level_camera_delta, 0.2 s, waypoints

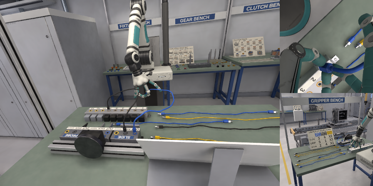R 8 361 756, 27 96 -8, -24 -1 -97, 12, tips 0 -15 133, 89 -29 145, 9 11 133, -8 11 132, -96 -31 142. Base. Camera 473, -4 41 91, 99 11 0

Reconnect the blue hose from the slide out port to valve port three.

R461491514498515492488t500514488i500500500m499492495r499490494l497499498 B500500500
